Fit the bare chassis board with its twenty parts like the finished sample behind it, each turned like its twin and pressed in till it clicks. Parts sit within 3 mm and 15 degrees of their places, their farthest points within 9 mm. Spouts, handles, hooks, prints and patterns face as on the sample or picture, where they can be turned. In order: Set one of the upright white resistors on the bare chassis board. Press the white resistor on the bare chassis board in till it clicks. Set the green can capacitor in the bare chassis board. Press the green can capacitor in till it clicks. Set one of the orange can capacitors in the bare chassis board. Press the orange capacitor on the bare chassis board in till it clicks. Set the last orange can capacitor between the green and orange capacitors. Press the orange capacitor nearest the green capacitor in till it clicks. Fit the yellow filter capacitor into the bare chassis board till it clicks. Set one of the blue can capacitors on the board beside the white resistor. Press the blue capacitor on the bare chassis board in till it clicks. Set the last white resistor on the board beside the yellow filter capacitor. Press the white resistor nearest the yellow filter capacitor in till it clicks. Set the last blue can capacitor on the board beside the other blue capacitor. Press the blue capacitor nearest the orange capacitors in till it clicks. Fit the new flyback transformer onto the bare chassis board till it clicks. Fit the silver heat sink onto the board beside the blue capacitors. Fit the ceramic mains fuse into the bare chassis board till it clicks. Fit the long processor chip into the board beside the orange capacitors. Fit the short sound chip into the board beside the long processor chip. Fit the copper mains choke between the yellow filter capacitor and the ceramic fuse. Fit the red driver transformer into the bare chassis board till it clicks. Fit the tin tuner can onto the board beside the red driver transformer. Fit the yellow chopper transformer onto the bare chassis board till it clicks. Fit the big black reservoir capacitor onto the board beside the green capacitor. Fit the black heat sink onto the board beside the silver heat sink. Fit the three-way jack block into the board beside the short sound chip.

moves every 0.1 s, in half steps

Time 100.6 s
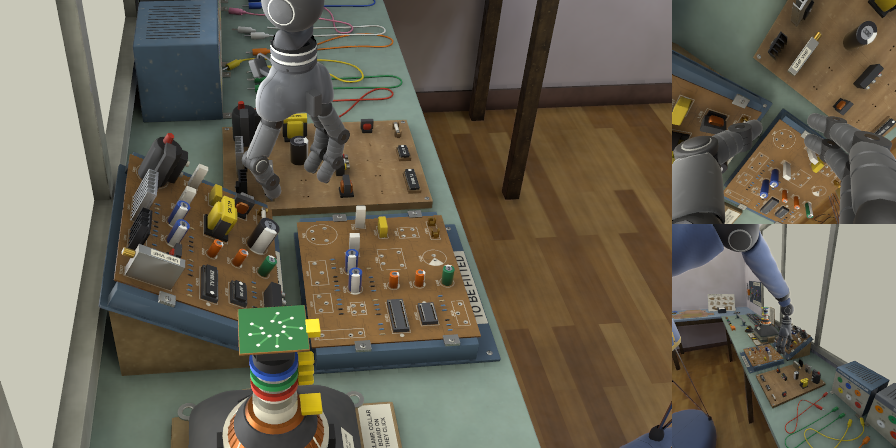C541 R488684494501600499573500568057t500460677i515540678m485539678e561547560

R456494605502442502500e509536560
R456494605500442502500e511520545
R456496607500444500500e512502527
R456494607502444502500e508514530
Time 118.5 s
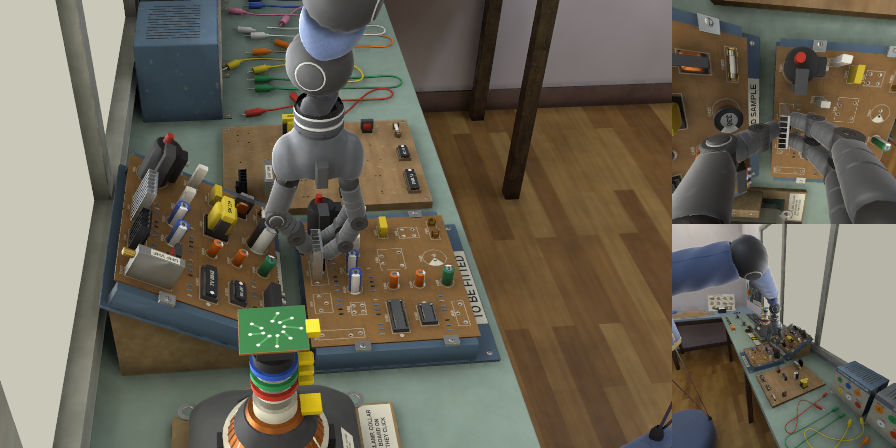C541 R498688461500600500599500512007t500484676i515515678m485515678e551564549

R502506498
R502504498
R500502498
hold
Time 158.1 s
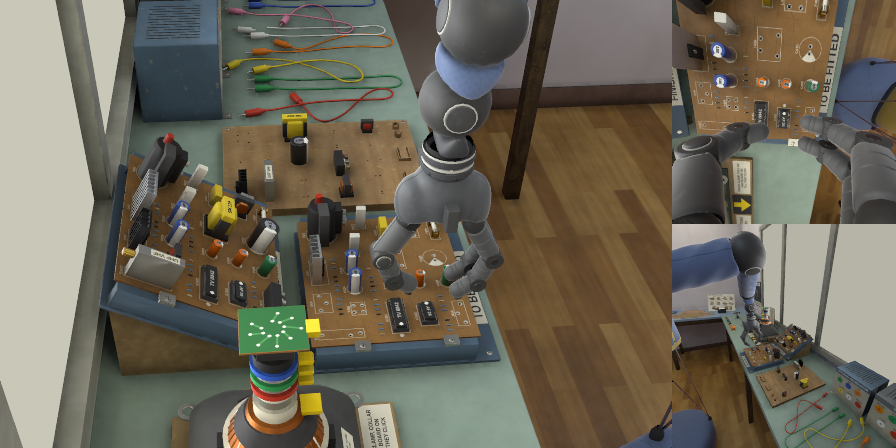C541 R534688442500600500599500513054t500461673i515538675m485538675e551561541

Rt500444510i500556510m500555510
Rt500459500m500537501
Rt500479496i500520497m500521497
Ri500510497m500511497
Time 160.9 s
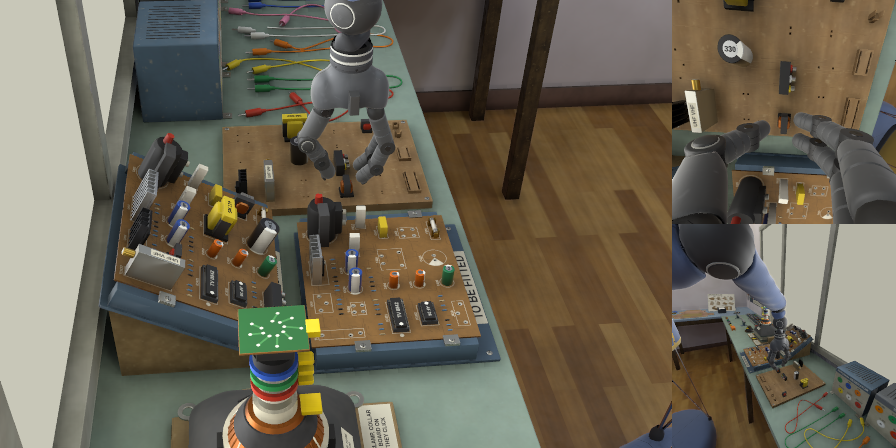C541 R508695513500600500599500512026t500472676i515520677m485521677e570564591

R502498498t500508499i500496499m500495499
R502504498t500514496i500491497m500491497
R502510498t500500501i500503500m500502500
R500516496t500496502
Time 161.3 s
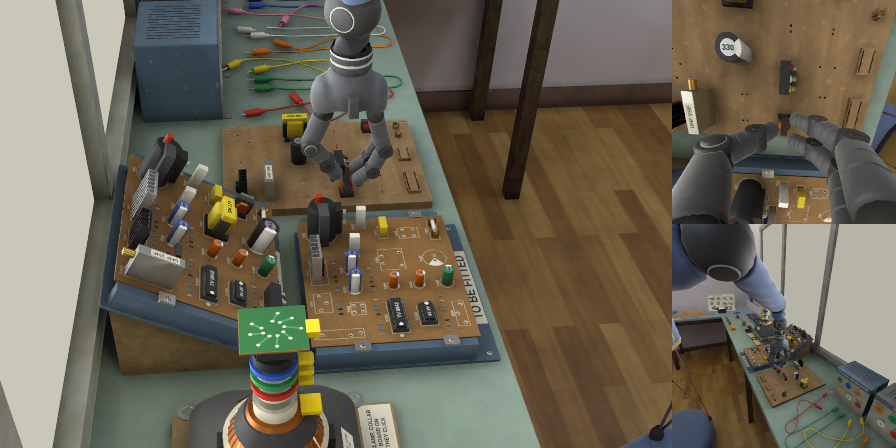C541 R508697513500600500599500512016t500480675i515518677m485518677e570565591

R500516496i500507502m500507502
R502512498
R502506498t500499500
R502502498
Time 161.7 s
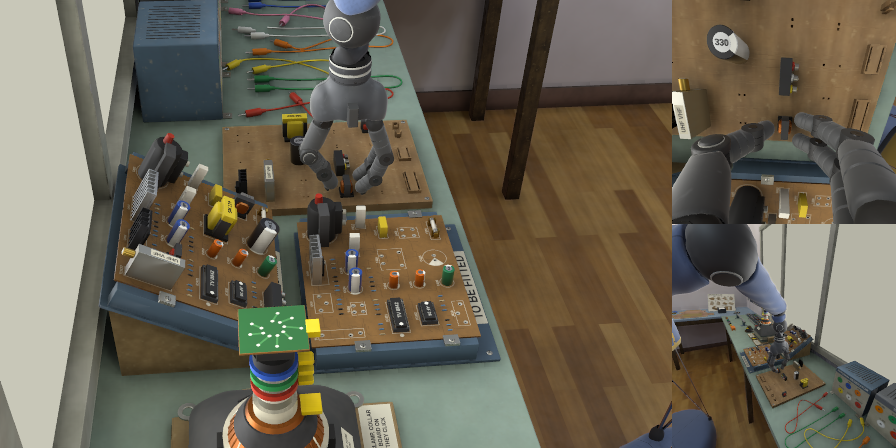C541 R508700513500600500599500512024t500476677i515523678m485523678e569567590

hold
hold
Rt500504500i500496500m500496500
Rt500505500m500495500
R502496500t500505500i500495500m500495500
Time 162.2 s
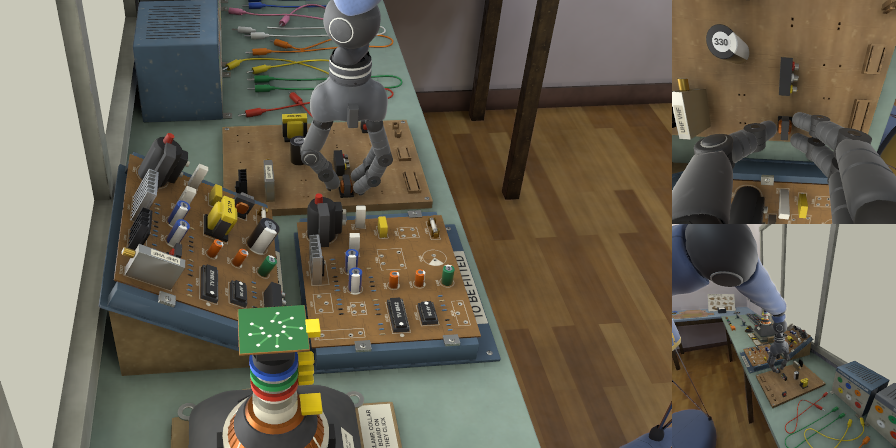C541 R508700513500600500599500512017t500479677i515520678m485519678e569567590

Rt500505500i500495500m500495500
Rt500505500i500495500m500495500
Rt500500499i500495500m500499500
Rt500503498i500498499m500498499
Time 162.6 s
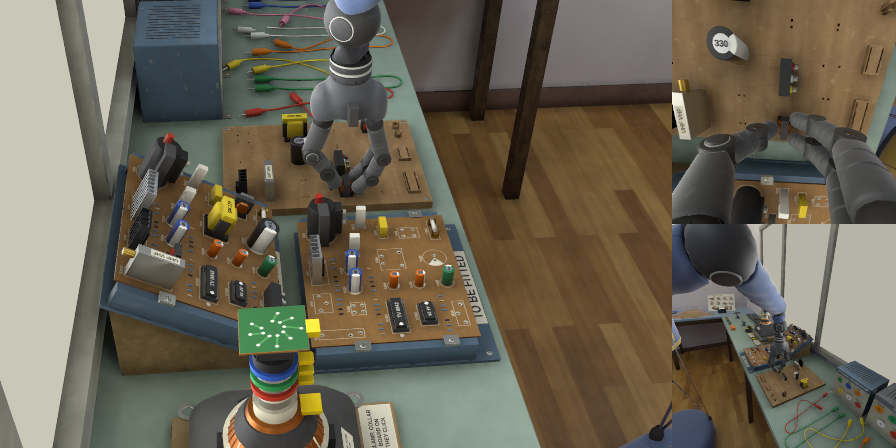C541 R508700513500600500599500512013t500480677i515516679m485517679e569567591

Rt500507497i500497498m500496498
Rt500509497i500497498m500495498
Rt500506498m500496498
hold
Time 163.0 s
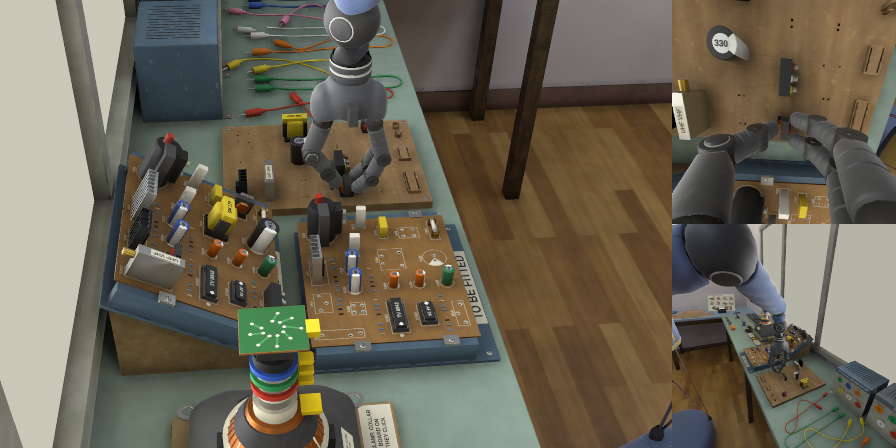C541 R508700513500600500599500512012t500482676i515517678m485517678e569567591

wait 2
Rt500506498
hold
Ri500495498
Rm500495498
R502494498
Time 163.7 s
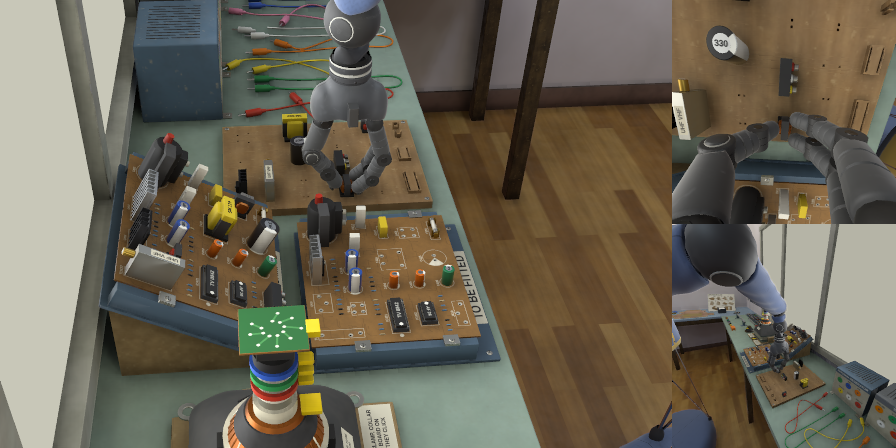C541 R508700513500600500599500512012t500482676i515517678m485517678e569567591

R502480496
R506462492500496500500t500507498
R517458477500472500500
R530462460500444500500e499464480
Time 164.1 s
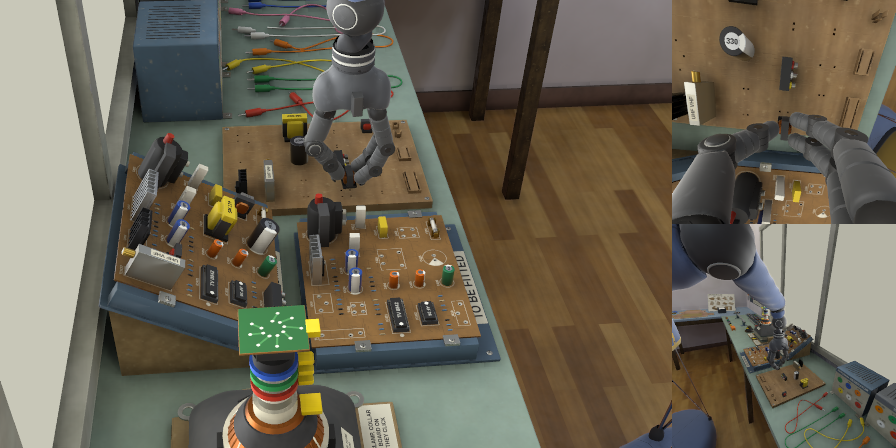C541 R510694511500600500598500521011t500482677i515516678m485517678e570563590

R535474450500428500500t500507497i500495498m500494498e494464472
R535484450500420500500e492470470
R537492452500416498500e490476469
R535490452500416498500e490476469
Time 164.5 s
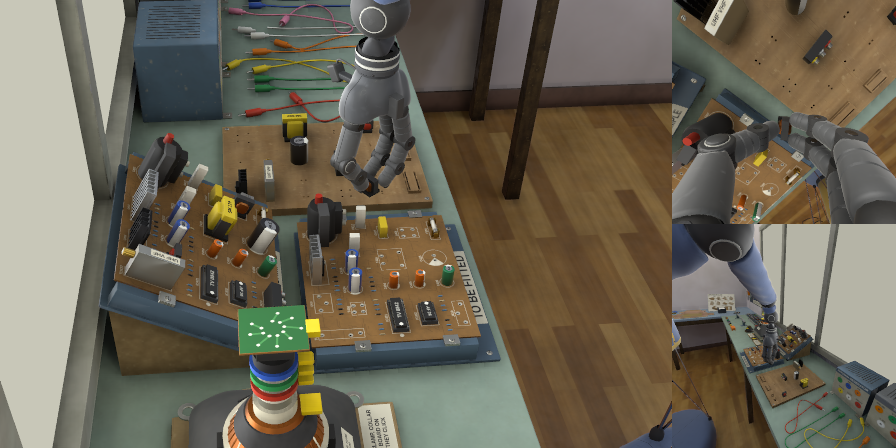C541 R517690501500600500569500573011t500482676i515516678m485517678e569555583

R535490450500416500500e490476467
R537490450500416500500e492474468
R539494448500418500500e490478465
R537498450500424498500e490482465
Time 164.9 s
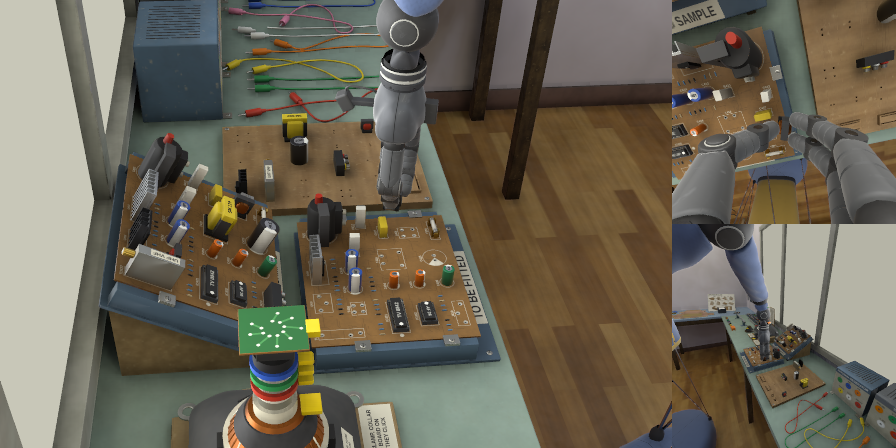C541 R526689490500600500511500599011t500483676i515516677m485517678e566548575

R528506460500448498500e488496473
R520516473500476500500e487510483
R511512485498492500500e492512492
hold
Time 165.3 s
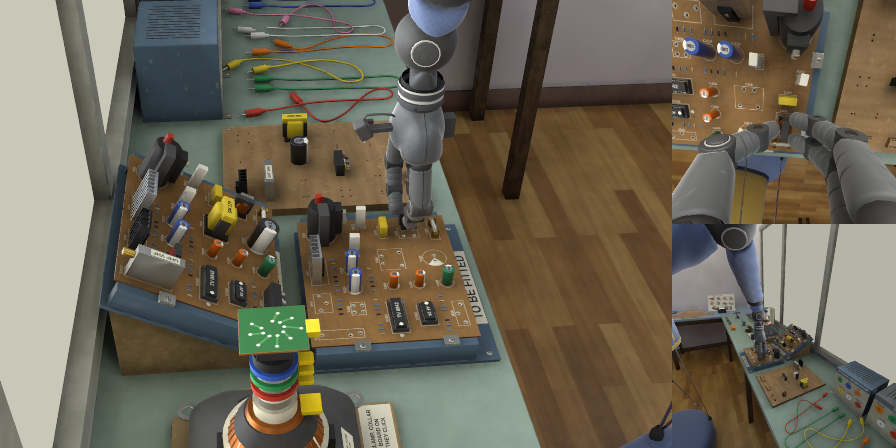C541 R530692484500600500486500599011t500483676i515516677m485517678e564548569

hold
hold
hold
R502498496
R504498494
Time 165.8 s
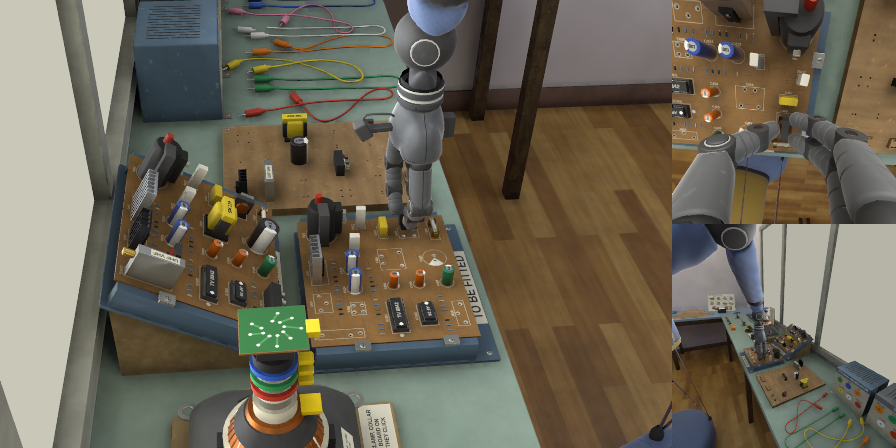C541 R530692483500600500486500599011t500483676i515516677m485517678e564548570

R504500494
R502504496
R502506496
R502506498
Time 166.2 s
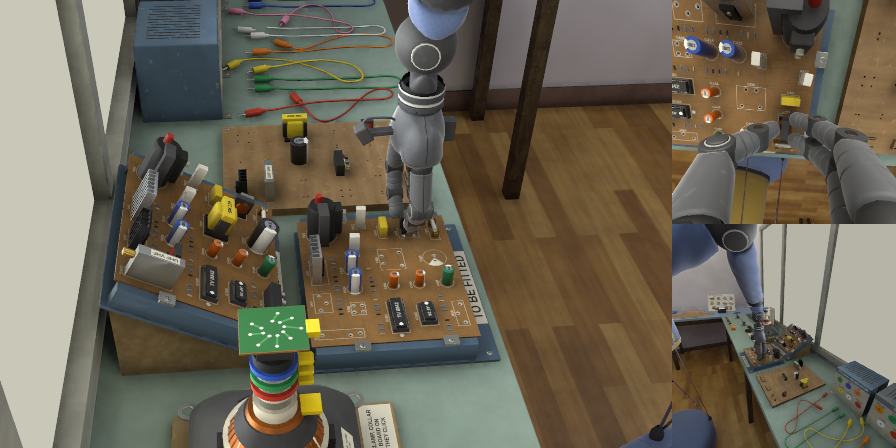C541 R530693483500600500486500599011t500483676i515516677m485517678e564549569

R502504498
R502502498
hold
hold
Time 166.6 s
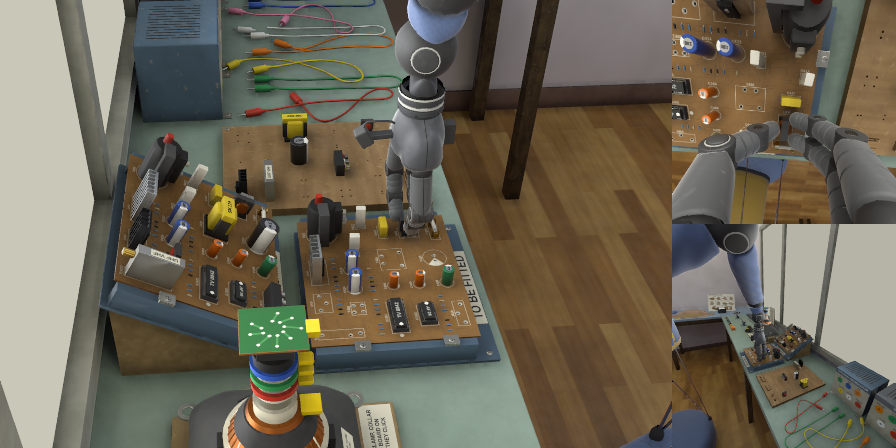C541 R530694483500600500486500599011t500483676i515516677m485517678e563550569

hold
Rt500514494i500490496m500489496
R502500498t500523489i500483493m500482493
R502506498t500526487i500480492m500479491
R502510498m500479491
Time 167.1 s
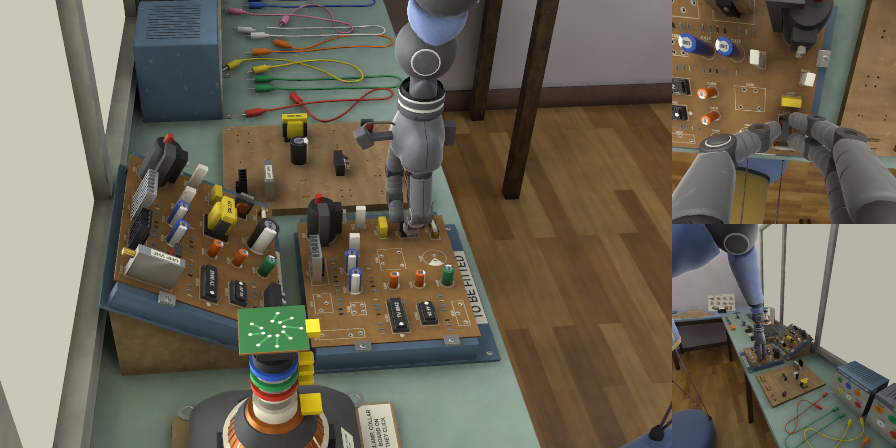C541 R530694483500600500486500599008t500485675i515515677m485516677e563550569

R502512500i500480492
R502516500
R502518500
R502520500
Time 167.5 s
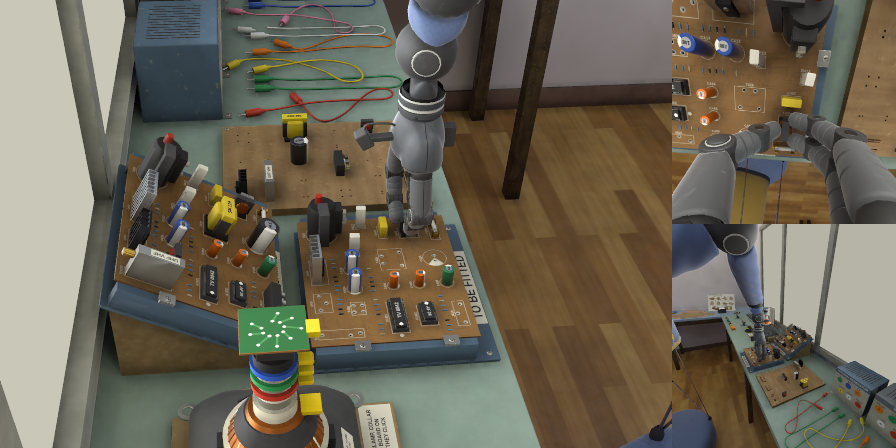C541 R530695483500600499486501599008t500485675i515515677m485516677e563551569

hold
hold
hold
R502508498t500513494i500490496m500489496
R502500498t500499500i500499500m500499500
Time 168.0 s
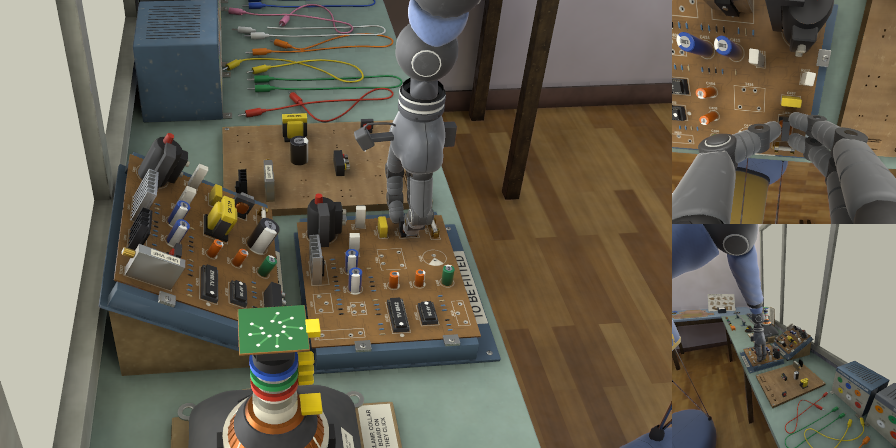C541 R530695483500600499486501599009t500484675i515516677m485517677e563551569

R502498498t500499500i500501500m500501500
Rt500498500i500502500m500502500
Rt500498500i500503500m500503500
R502496498t500498500
R502480498i500502500
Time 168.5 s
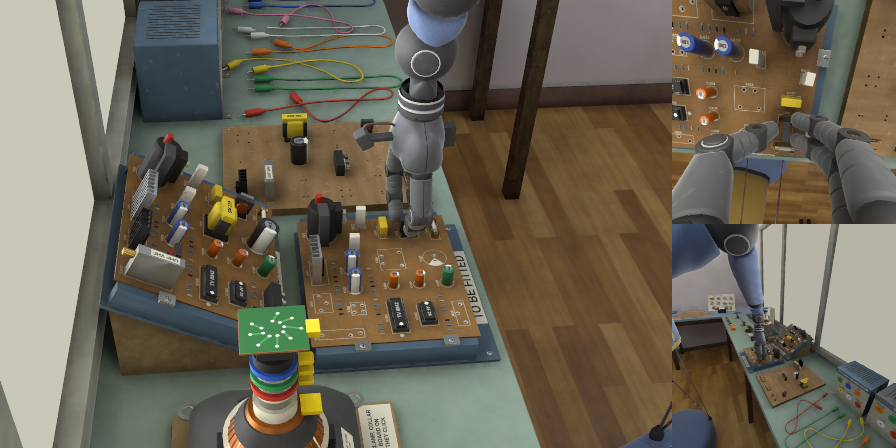C541 R530695483500600500486500599015t500481675i515519677m485520678e563550569

R500462504i500502500
R496462534t500498500
R490476569t500497501i500502501m500501500e533484552
R484492597t500497501e540494570
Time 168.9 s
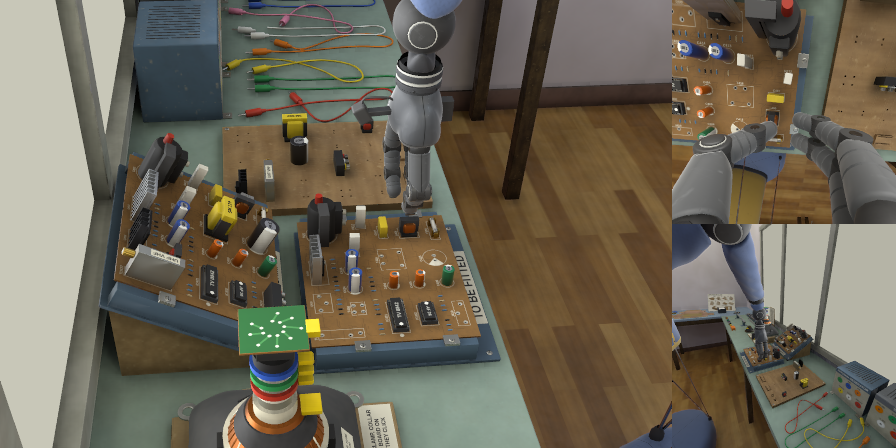C541 R529688488500600500486500599018t500480675i515520677m485520678e568546576

R482504609m500501500e540506574
R481508613502502500500m500501500e542510576
R481508615t500499500i500501500e542510570
R481506613e544524576
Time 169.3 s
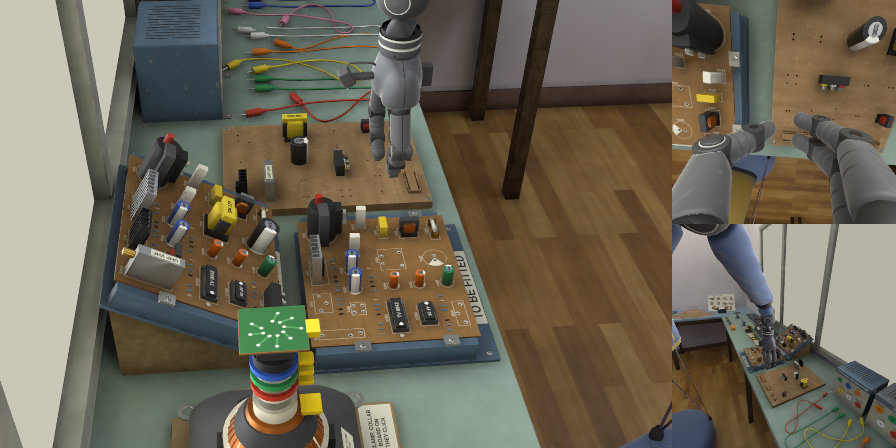C541 R525690513500600499487501599021t500477676i515521678m485521678e578547593

R482506611e546566596
R483510615500502500500e547576593
R481510615e546546569
R482508601e539528550
